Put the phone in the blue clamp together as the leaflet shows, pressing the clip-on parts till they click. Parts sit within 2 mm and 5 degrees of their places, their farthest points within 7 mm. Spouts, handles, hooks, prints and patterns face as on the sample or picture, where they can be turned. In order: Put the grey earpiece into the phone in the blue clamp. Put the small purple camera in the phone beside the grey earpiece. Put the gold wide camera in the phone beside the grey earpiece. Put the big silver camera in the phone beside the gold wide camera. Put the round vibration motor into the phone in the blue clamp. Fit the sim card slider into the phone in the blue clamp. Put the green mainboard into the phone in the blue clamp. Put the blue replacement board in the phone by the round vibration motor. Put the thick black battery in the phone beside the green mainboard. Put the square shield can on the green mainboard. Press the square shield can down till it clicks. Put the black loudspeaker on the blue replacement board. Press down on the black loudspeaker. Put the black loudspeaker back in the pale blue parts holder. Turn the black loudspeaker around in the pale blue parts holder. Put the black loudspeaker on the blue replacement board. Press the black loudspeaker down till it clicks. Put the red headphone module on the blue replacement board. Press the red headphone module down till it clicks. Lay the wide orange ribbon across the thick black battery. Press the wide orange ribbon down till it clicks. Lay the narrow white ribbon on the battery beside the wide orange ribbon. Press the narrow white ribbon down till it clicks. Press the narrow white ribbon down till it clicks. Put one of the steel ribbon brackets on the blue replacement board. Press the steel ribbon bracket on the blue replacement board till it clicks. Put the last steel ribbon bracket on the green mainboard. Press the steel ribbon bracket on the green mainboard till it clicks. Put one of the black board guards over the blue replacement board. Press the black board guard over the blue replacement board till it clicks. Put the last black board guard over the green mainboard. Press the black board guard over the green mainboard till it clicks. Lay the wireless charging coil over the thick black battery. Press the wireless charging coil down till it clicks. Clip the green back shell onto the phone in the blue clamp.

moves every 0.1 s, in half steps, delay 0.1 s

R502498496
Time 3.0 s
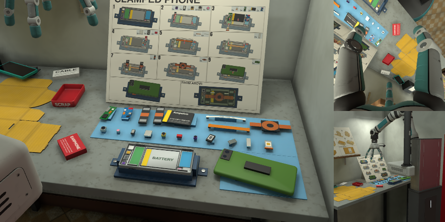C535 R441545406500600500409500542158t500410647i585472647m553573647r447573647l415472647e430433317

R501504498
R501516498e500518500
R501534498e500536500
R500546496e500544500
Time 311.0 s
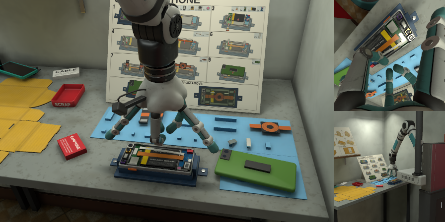C535 R493605381500600500524500597018t500483632i611464631m510513633r490514633l387464629e460467322

R505494521
R503498506
hold
hold
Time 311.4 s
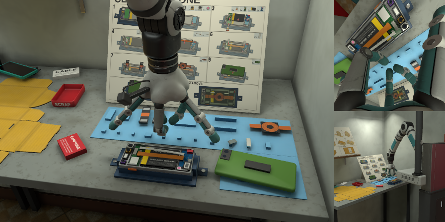C535 R495605387500600500524500597018t500483632i613463629m510514633r490514633l387464629e461469324

hold
hold
R490502488498514499500t500496500m502503500r498503500
R483506477496528500500t500493500m504506500r496506500
R476508469496536500500t500490500m506508500r494508500
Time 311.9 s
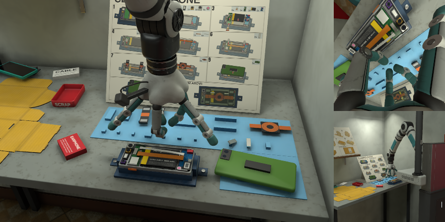C535 R493605386500600499531501595021t500481632i613463629m511515633r489515632l387464629e460469324

R472510463495542497500t500490500m506509500r494508500
R471512462495546497500m504506500
R471512462495546497500
R472510463493544496500
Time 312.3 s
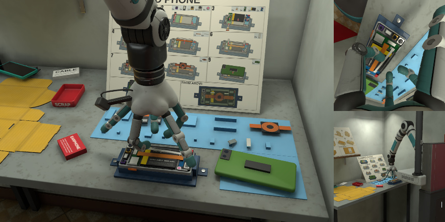C535 R487608377501600494562504578043t500470632i613463629m517524633r483524632l387464629e457467323

R475510466493540496500
R484512478496526498500
R494512490
R498508492500502500500
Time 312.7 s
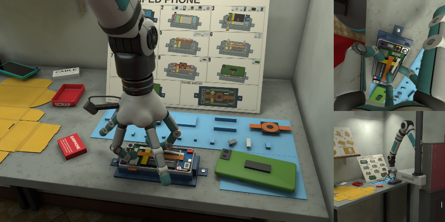C535 R483611373502600491577505564044t500470632i613463629m518524633r483524632l387464629e456467323

R499504493
R499500493
hold
R500498496
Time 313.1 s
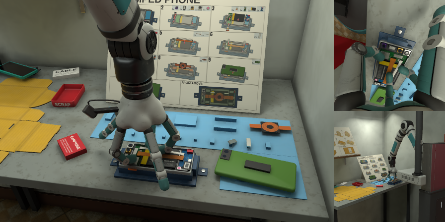C535 R483612372502600491577505564044t500470632i613463629m518524633r483524632l387464629e456466323

hold
hold
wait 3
R500498496
hold
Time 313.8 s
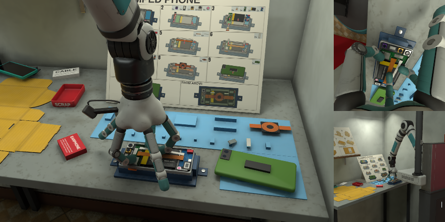C535 R483611371502600491577505564044t500470632i613463629m518524633r483524632l387464629e456466323

R500498496
hold
hold
hold
